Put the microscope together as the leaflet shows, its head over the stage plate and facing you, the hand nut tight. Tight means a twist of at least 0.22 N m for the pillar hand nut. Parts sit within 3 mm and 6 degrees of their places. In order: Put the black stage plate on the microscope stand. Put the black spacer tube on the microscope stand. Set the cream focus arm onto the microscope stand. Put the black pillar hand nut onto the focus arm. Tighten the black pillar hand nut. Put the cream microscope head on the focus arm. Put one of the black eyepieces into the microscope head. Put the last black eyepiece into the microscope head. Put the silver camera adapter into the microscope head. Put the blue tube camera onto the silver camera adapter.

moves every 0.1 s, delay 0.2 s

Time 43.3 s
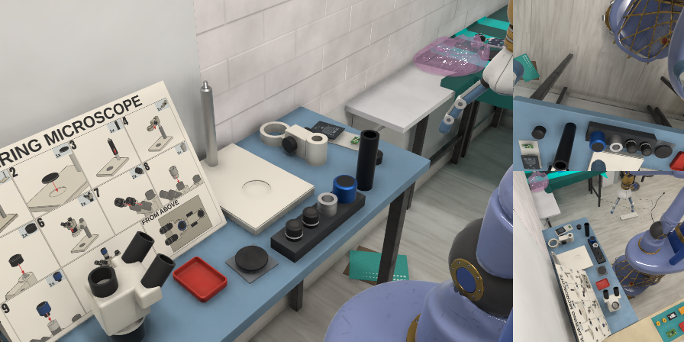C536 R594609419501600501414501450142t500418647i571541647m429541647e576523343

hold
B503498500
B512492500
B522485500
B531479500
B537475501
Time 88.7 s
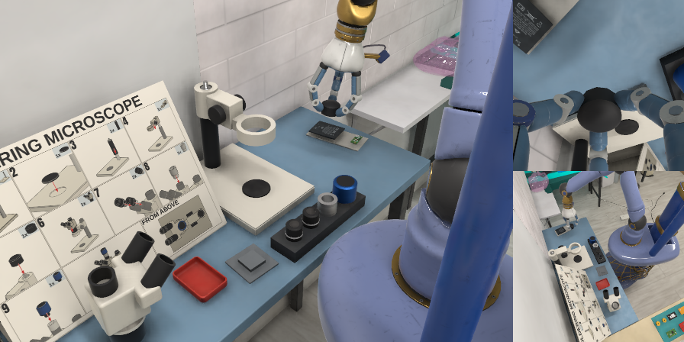C536 R535630490482598495478491403032t500476646i521513646m480512645e578534427

R458472497500495501500
R457473496499495501500t500513495i483489492m514493494
R456474497499496500500m515492494
R455475497500496500500
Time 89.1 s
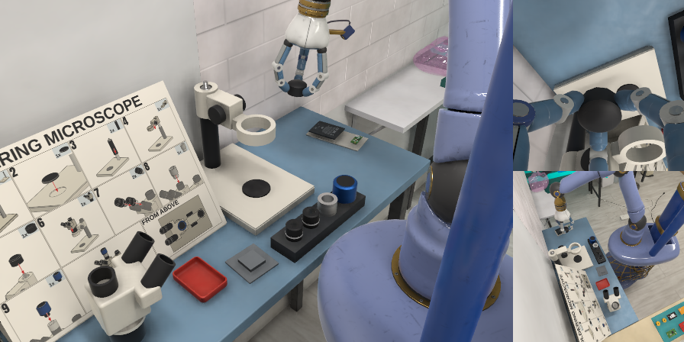C536 R516617488482598494486492401032t500476646i521513646m479512645e571533426

R455476496500496500500t500511495i485491493m512494495
R454477496500497501500m513493494
R453480496500497501500t500510496i487491494m511495495
R453484496500497500500t500511495i485490493m513493494
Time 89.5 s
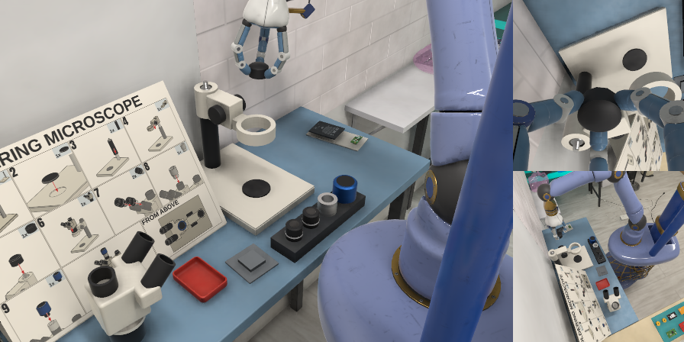C536 R494605486483598493492491401033t500476646i522513646m479512646e560537432

R457492496500498500500t500513494i483489491m515492493
R464501497t500515493i481488490m517491492
R478509498500499501500i480488490m518490492
R489512499i481488490m517491492
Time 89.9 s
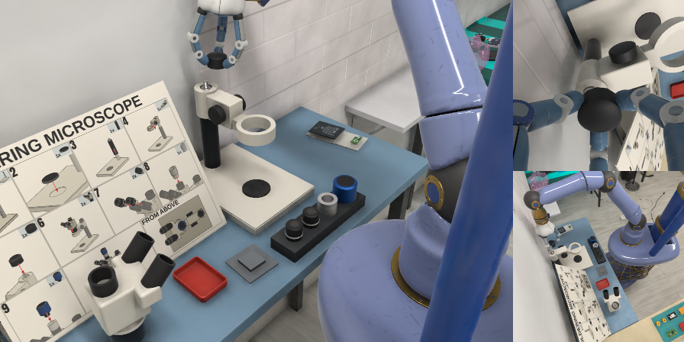C536 R477601484484598492495491401033t500476646i522513646m479512646e550542436

R497507500t500511496i486491493m512494495
hold
hold
R499507500502500496500i486491494
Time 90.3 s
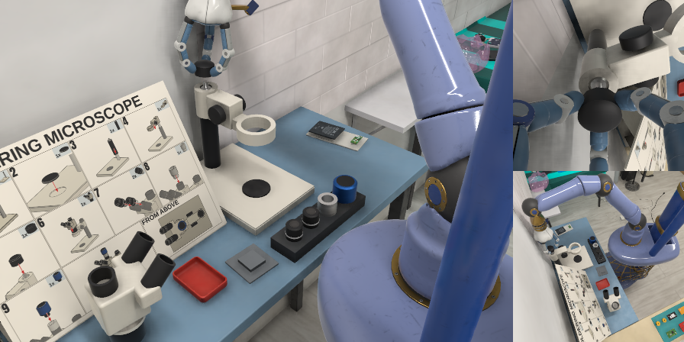C536 R472605483483598491496491401033t500476646i522513646m479512646e546545438

R498514500504500492500
R498514499503500494500
R500511499
R501506500t500510496i487491494m510494496
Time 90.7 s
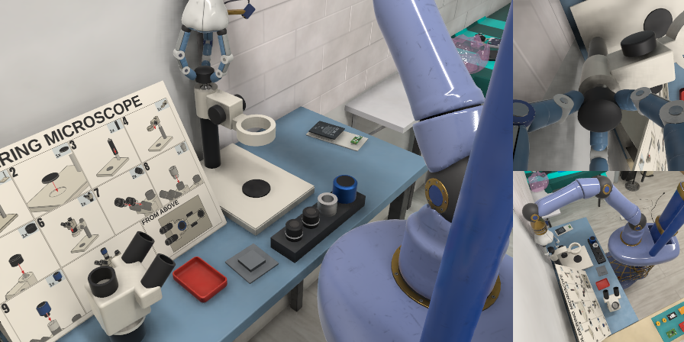C536 R472609483490599495495494400033t500476646i522513646m480512646e543546438

R500502500
Rt500511495i485491493m512493495
Rt500513495i484490492m514492494
R500501500500502500500t500514494i482489491m516491493
R501501500499511502500t500515493i481488490m516491492
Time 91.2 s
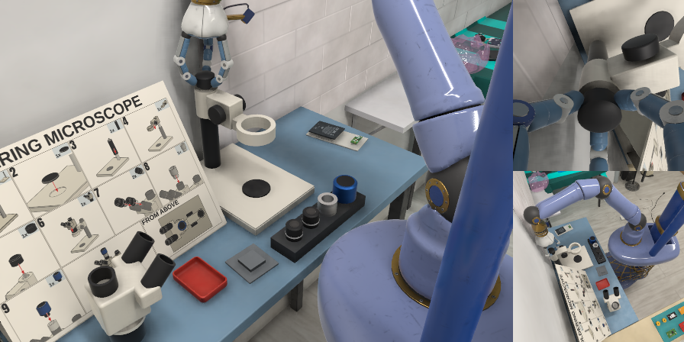C536 R472611483491599495495495400033t500476646i522513646m479512646e543546438

R501501500499522504500
R501502500499534506500
R501502500499544508500t501515494i480487490m518490492
R502502499500550509500t501516493i479487489m519489490
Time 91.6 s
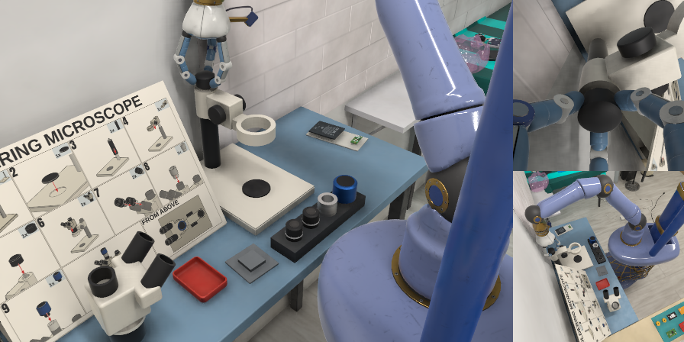C536 R472611483487599497479494402032t500477645i521513646m479512646e544544436

R501502499502551509500t501517493i478486488m520488489
R500502499502550505500i479486489
R499503499501549501500t501516493i480486489
R498503500501550500500
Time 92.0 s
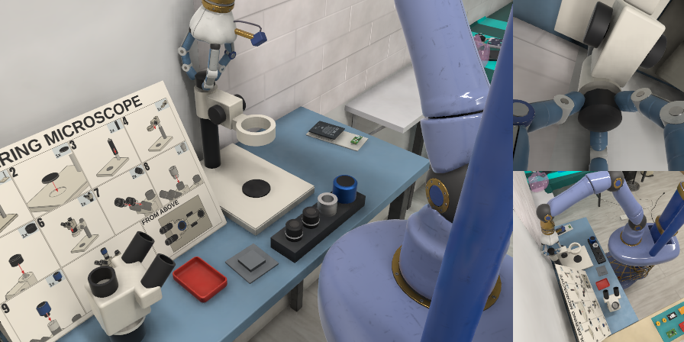C536 R473611483476597511421488440033t500477645i521513645m478513647e549536426

R498503501501551500500
R498503501500550500500t501515494i481486490
R498503502501548500500
R499503502501540499500
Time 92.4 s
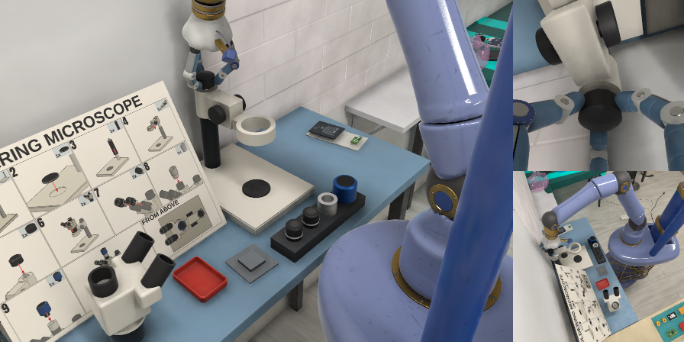C536 R472611483492596526403486519033t500477645i521513645m478513647e539535418

R499503502501528499500
R500503502501515500500
hold
hold
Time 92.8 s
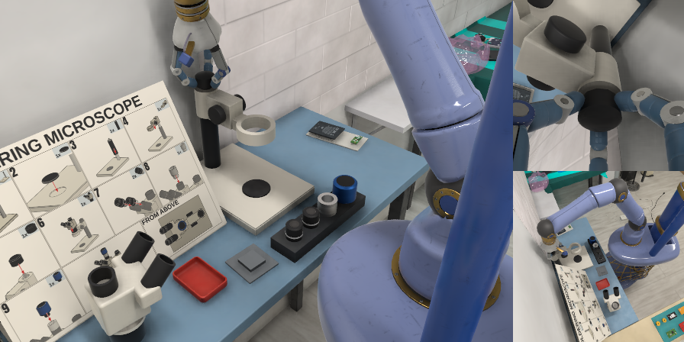C536 R472611483505596526423487563033t500477645i521513645m478513647e533538418

Rt500512495i485490493m516491492
Rt500504499i495496499m506497498
R501503502501501499500t500499500i500500501m499500500
Rt500499500i501500500m499501500
R500502502t500498500i501501500m498501500
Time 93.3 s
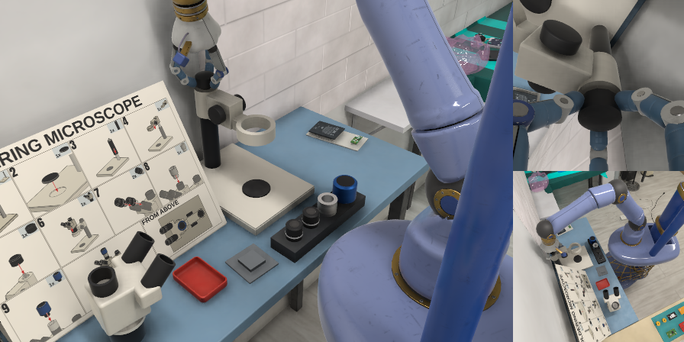C536 R472611483506596526426486566034t500476645i522513645m478513647e533538418

Rt500498500i501501499m498501500
Rt500494500i504503500m494503500
Rt500487500i511506500m490506499
Rt500483501i515508501m486508500
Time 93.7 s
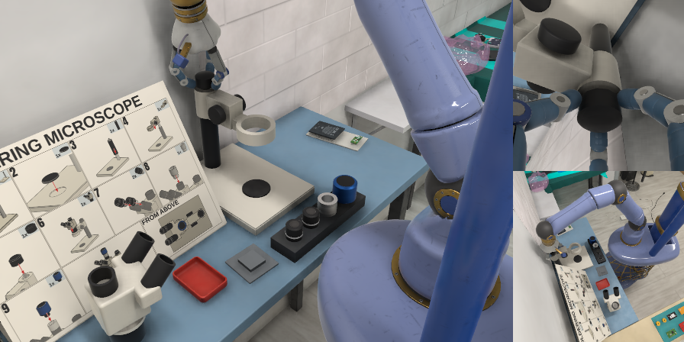C536 R472611483507596527427486567042t500472646i525515646m475515647e532539418

Rt500482501i517509501m484509500
Rt500482500i516509500m484509500
Rt500483500i516509500m484509500
Rt500485500i513508500m486508500
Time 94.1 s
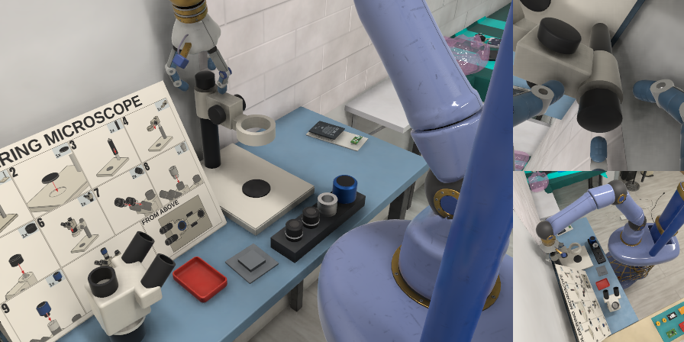C536 R472611483507596527427486567078t500453647i541524647m460523647e532539418

Ri508505500
hold
hold
hold
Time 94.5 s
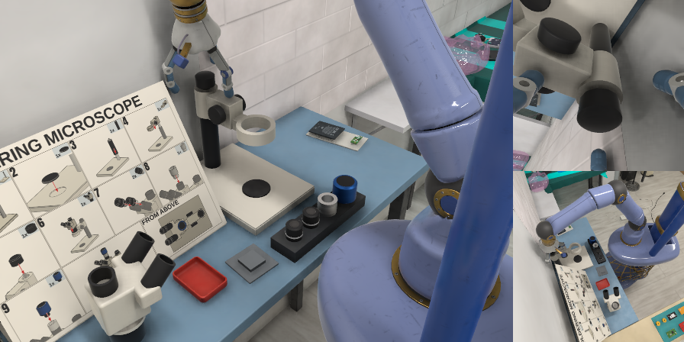C536 R472611483507596527427486566112t500436647i555532647m445532647e532539418

hold
R501500500500499500500
R504500499498493500500
R508500499496487499500
R513499498494479499500
R516499496492472498500
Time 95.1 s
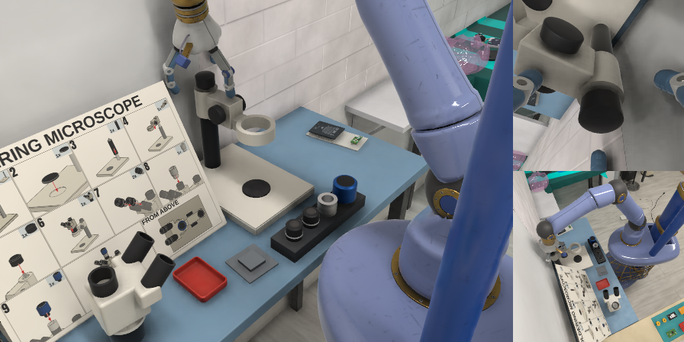C536 R473611483506596526424487563113t500435647i556533647m444532647e533538418

R518499495491468498500
R518499495490466498500
R518499495490466498500
R517499495490467498500
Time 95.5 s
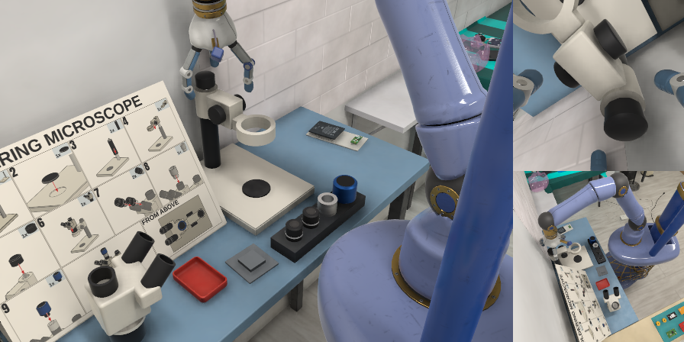C536 R480611481499599515403496523113t500435647i556533647m444532647e542535420

R514499496492472498500
R511499496494479498500
R506500492496488499500
R501500488
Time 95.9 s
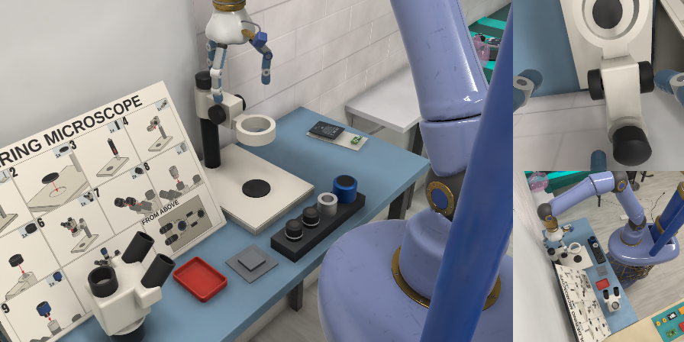C536 R487611479499600502403500478113t500435647i556533647m444532647e547535423

R500500487
R501500486
R501499485
R498499485m505502500
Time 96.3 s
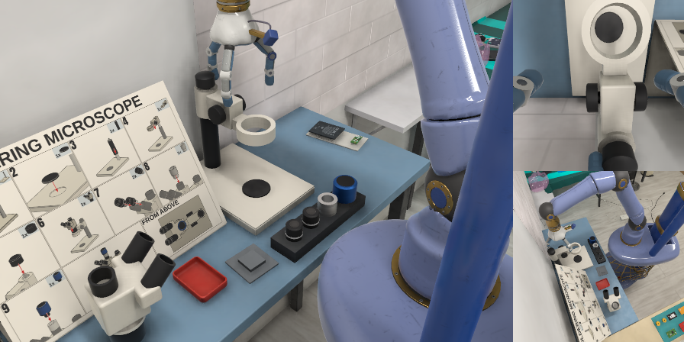C536 R489611475500600500404500472116t500435647i556533647m439530646e548533420

R493500487m507507500
R490501489
R487501493m502513500
R485502497m498515499
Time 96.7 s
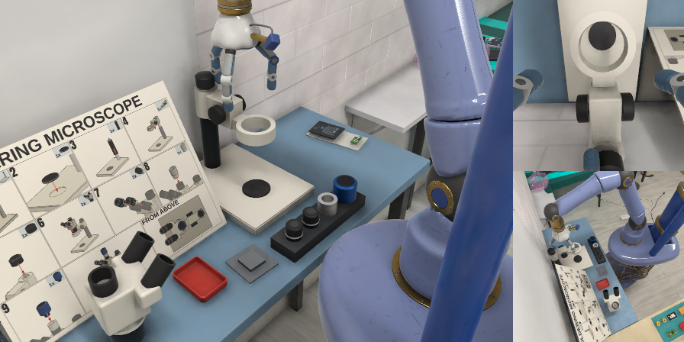C536 R489611470500600500404500473111t500435647i556533647m444523647e549532418

R485503502m492516498
R487502507m486513498
R490501511500500499500m485510498
R493501513m486505498
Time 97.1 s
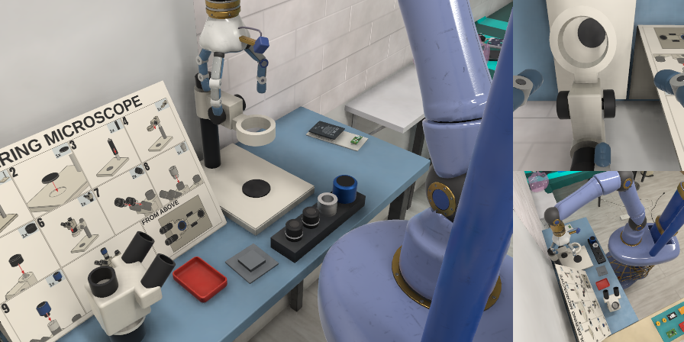C536 R483611467499600500404499471109t500435647i556533647m455536647e546533419

R497501513m490500498
R501500513m494497499
R505500511m498495500
R508500508m501494501
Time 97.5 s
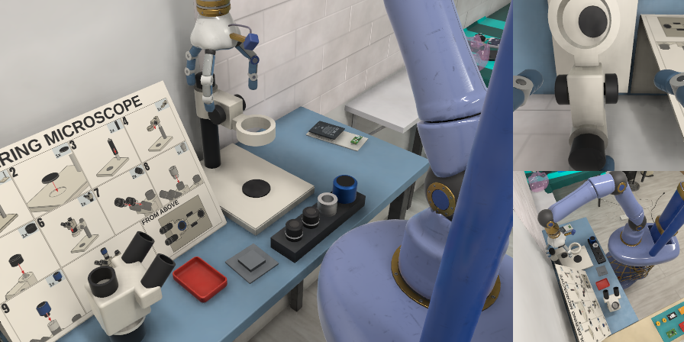C536 R480611473500600500404500471120t500435647i556533647m440544645e543536423

R510500505m503493502
R512500503m504491502
R513500499m506489503
R513499494m508487503
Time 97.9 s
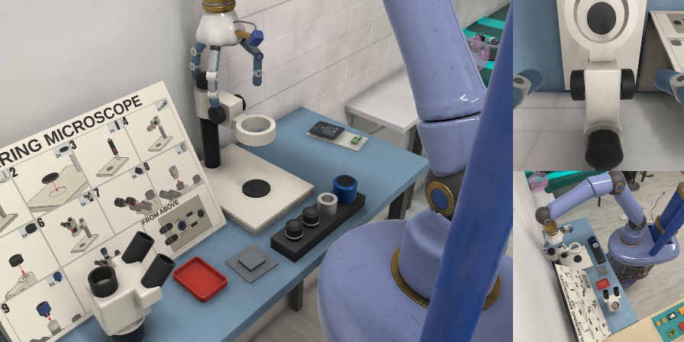C536 R483611476500600500404500471121t500435647i556533647m436542644e545536424

R510499490m512488503
R507500488m514491502
R503500487m512494502
R499500486m509498501
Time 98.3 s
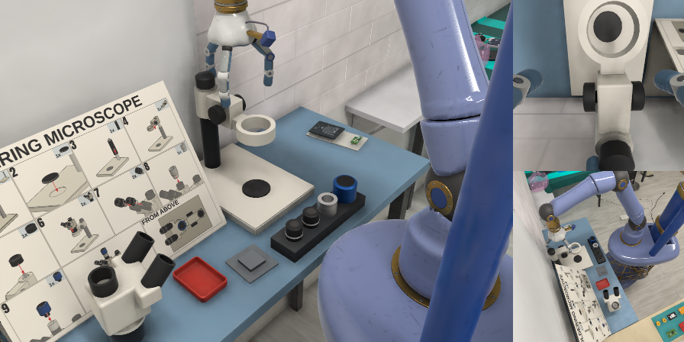C536 R488611474500600500404500472116t500435647i556533647m438527646e548533420

R495500488m504502501
R491500490m501506500
R489500493m499509500
R487501497m496512500
